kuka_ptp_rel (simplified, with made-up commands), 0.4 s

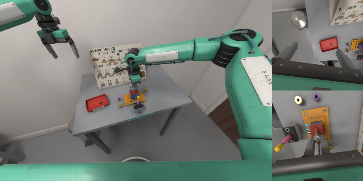R joints 107 15 -107 95 -75 77 -32, 564 7 114, 1 0 -100, 96 29 1, 17. L joints 124 50 -109 83 110 -100 31, 625 378 302, 0 0 -100, 0 -100 0, 110. Torso joints 587. Camera 136 1 529, 69 -1 -72, -1 -100 0

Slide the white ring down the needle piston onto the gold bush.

R: PTP_REL {A1 -0.75, A2 -0.07, A3 -0.45, A4 0.08, A5 -0.77, A6 -0.66, A7 0.21}
R: GRIP(13.0)
